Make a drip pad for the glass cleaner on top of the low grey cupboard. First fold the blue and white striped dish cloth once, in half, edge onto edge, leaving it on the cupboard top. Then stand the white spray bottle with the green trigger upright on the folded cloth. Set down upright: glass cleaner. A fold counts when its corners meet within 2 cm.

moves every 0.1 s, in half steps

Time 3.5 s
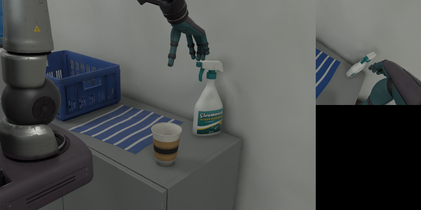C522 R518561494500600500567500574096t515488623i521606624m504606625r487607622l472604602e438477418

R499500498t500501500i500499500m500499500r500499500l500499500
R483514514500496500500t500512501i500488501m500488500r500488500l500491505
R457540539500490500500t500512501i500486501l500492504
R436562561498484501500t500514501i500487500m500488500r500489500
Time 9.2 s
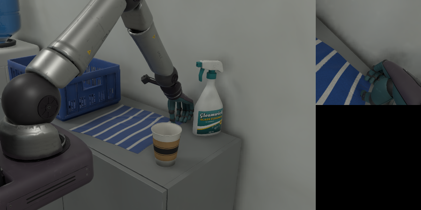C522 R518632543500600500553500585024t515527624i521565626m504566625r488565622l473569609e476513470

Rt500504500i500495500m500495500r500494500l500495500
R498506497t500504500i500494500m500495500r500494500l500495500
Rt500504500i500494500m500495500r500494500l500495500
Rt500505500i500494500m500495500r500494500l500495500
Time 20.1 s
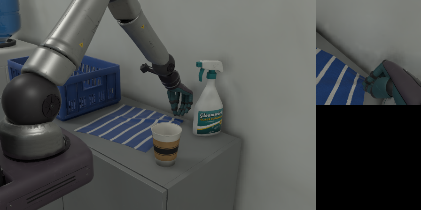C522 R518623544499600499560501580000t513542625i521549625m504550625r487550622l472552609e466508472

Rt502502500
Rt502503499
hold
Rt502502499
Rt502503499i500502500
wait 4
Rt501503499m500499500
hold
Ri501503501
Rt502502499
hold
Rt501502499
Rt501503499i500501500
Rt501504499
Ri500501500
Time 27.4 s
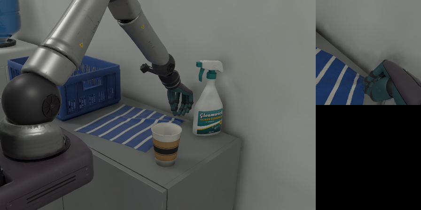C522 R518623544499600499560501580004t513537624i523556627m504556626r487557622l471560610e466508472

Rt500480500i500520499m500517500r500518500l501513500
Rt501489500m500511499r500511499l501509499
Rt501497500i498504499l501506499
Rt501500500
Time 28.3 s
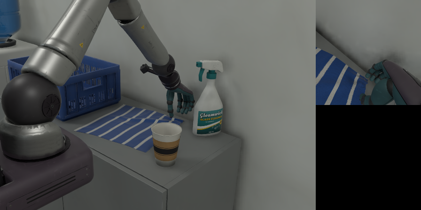C522 R518624544499600499560501580041t515519624i521575626m504575626r487575622l472577609e466508472

R498538494500492500500
R499536496500494500500
R499528496500496500500
R499522496
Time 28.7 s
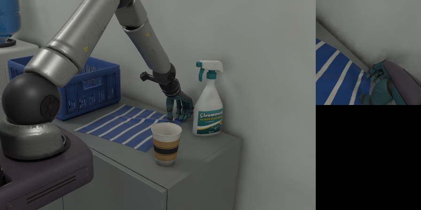C522 R517631543499600499556502583041t515519624i521575626m504575626r487575622l472577609e471512472

R500512497
hold
hold
Rt500504500i500494500m500495500r500495500l501494500
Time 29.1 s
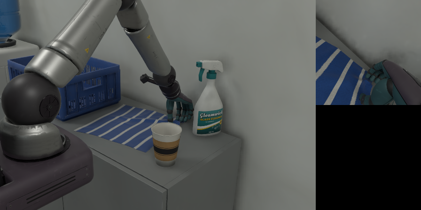C522 R517632543500600499556501583041t515519624i521574626m504574625r487575622l472577609e472512472

hold
Rt500504500i500494500m500495500r500495500l500494500
Rt500503500i500494500m500495500r500495500l500495500
R498504494t500503500i500494500m500495500r500495500l500495500
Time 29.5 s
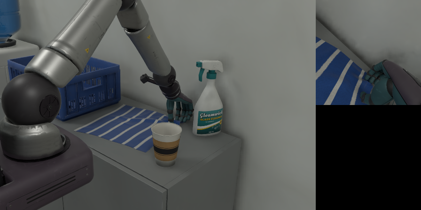C522 R518632544500600499556501583030t515523624i521568626m504568625r487568622l472570609e472513472

Rt500503500i500494500m500495500r500495500l500495500
Rt500504500i500494500m500495500r500495500l500495500
R498506497t500504500i500494500m500495500r500495500l500495500
Rt500504500i500494500m500495500r500495500l500495500
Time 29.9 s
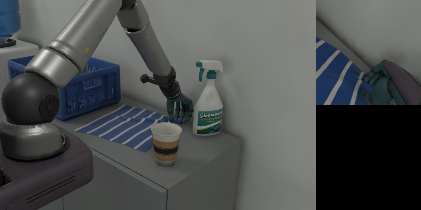C522 R518632543500600500556501583018t515527624i521560626m504561625r487562622l472563609e473513472

Rt500504500i500494500m500495500r500495500l500495500
Rt500504500i500494500m500495500r500495500l500495500
Rt500505500i500494500m500495500r500495500l500495500
Rt500505500i500494499m500495500r500495500l500495500
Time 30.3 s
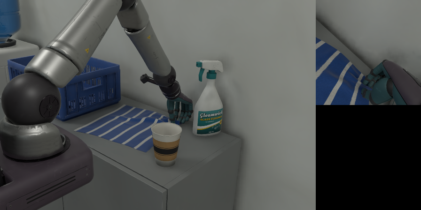C522 R518632544500600500556501583007t515532624i521552626m504555625r487555622l472557609e473513472

Rt500505500i500494498m500495500r500494500l500495500
R498504494t500505500i500496499m500495500r500494500l500495500
Rt500505500m500496500r500495500l501495500
Rt500506500m500497500
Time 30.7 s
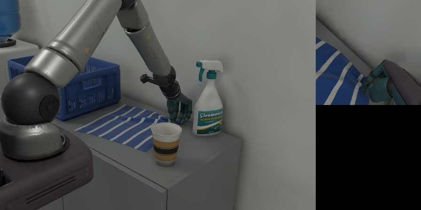C522 R517632543499600499556501583000t515536625i521549625m504549625r487548622l472551609e473513473

Rt500506499m500499500
R498506497t500511497i499494498m501498499
Rt501514496i499492497m501496499
R498504497
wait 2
Ri499491497
hold
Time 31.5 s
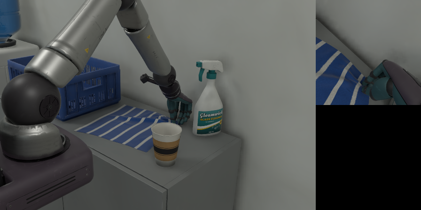C522 R518632543499600499556501583000t516537625i522550625m504547626r487547622l473549609e472513473

Rm500496498
Rt500514495
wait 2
R499496496
R499492496t501518494i498491496
R499482496t501519494
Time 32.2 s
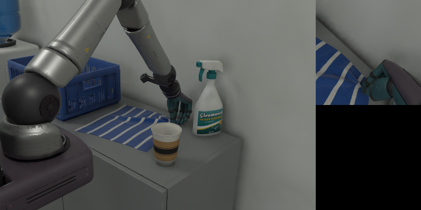C522 R517632543499600499556501583000t516536625i522548625m504547626r487547622l473549609e472512472

R496470495i498491496
R490450485499496498500
R485432471500492497500t501519493
R480422459499490496500
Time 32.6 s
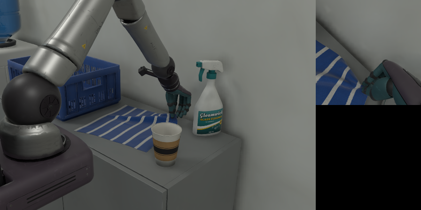C522 R516623540500600499554501584000t515536625i521548625m504547626r487547622l473549609e470507469

R477420455498490497500
R474424454498490497500
R473428450498488497500
R471432444498488497500
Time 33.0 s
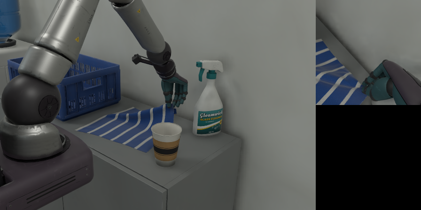C522 R511610532503600498548501588000t515536625i521548625m504547626r487547622l473549609e465496458

R467436436498488497500
R465438433498488497500
R464442429498488497500
R464450429498488497500
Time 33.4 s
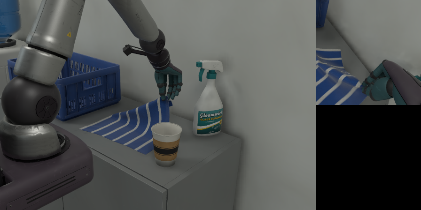C522 R505599521506600497541501591000t515536625i521548625m504547626r487547622l473549609e459487444

R465464431498490497500
R466482435498490497500
R467502439498490497500
R470522442498492497500
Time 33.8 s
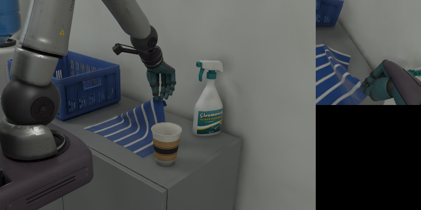C522 R499596509508600496536501593000t515536625i521548625m504547626r487547622l473549609e455482433

R469536445498492497500
R471546447499492498500
R471550447499492498500
R472554446499492498500
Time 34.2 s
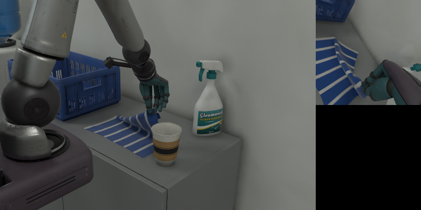C522 R494605500510599495531502595000t515536625i521548625m504547626r487547622l473549609e459482428

R472550448499492498500
R480534465
hold
hold
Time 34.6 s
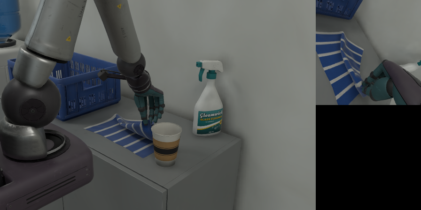C522 R491610495511599495529502596000t515536625i521548625m504547626r487547622l473549609e465484425

hold
R500500497
hold
R495502494499502496500
R485512484496508488500e466494532
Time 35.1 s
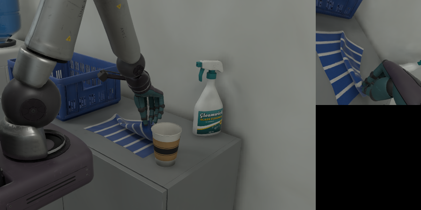C522 R491611494512599495529502596000t515536625i521548625m504547626r487547622l473549609e465484426

R472520474493512478500e450492550
R465528466489518470500e446496563
R463532460487520467500
R466538453485520468500
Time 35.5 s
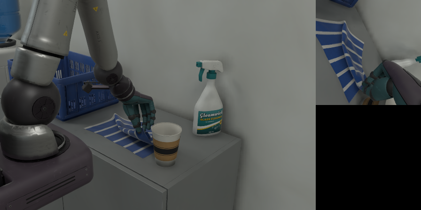C522 R486616489527595487539502592000t515536625i521548625m504547626r487547622l473549609e456483436

R473542450487516474500
R481544451491512482500
R488544456494508487500
R493544462497506490500
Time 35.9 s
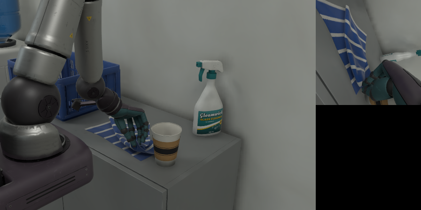C522 R483623480537591479546502589000t515537625i521548625m504547626r487547622l473549609e457487447

R498544468
R500534477
R502520486
hold
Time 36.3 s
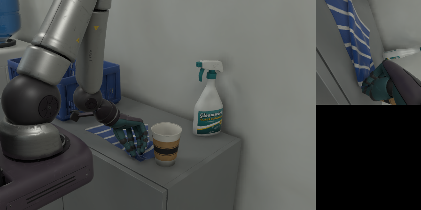C522 R483629477538590478547501588000t515537625i521548625m504547626r487547622l473549609e463494455

hold
hold
R497486490501506502500
R496474482501512504500
R494468477502516506500
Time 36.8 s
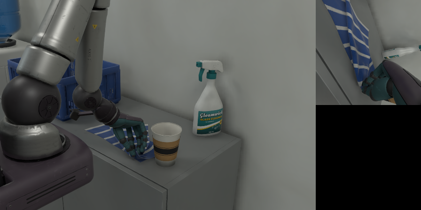C522 R483627476537590477550501587000t515537625i521548625m504547626r487547622l473549609e462492453

R493476478504516505500
R494492479
R495508484
R498522484
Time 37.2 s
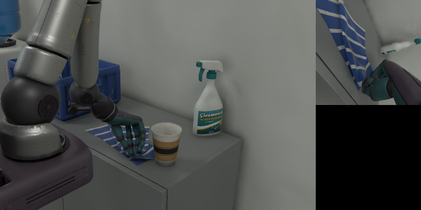C522 R482625472534591476556501583000t515537625i521548625m504547626r487547622l473549609e459489450

R497528487
R498522488
hold
hold
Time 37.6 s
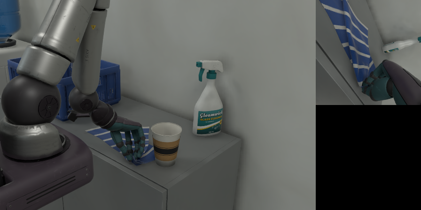C522 R481629471533591476556501583000t515537625i521548625m504547626r487547622l473549609e463493455

hold
R499476508
R498452520
R496434531
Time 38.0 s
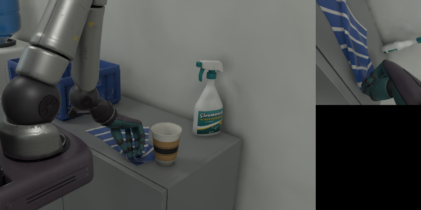C522 R481626472533591476556501583000t515537625i521548625m504547626r487547622l473549609e459490451

R496432534501500502500
R501434537502502503500
R507436541502502506500
R512436544505504509500
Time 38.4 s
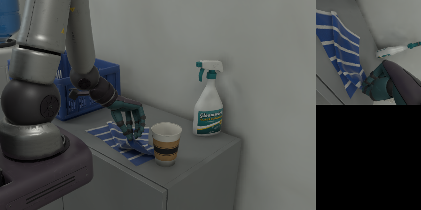C522 R481614479532592477557501582000t515537625i521548625m504547626r487547622l473549609e448482437

R514438547507504509500
R520438551509504511500
R522440554510504513500
R523444555510504513500
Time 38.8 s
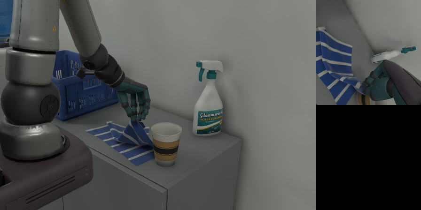C522 R484603488525595480559501581000t515536625i521548625m504547626r487547622l473549609e443479428

R523452558509504511500
R523460558
R523468561502502503500
R523474561
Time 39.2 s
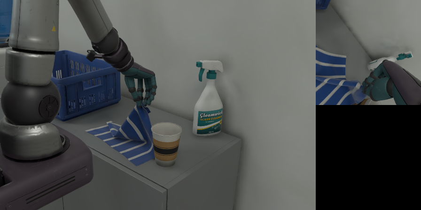C522 R488596499520597483560501580000t515536625i521548625m504547626r487547622l473549609e443479428

R524478563
R527480563
R524482560
R515486542
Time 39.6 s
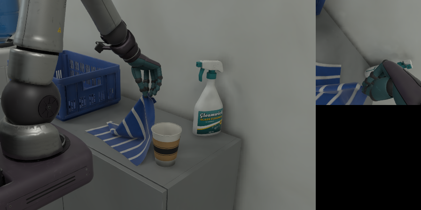C522 R492592511520597483560502580000t515536625i521548625m504547626r487547622l473549609e448481434

R508492519
hold
hold
hold
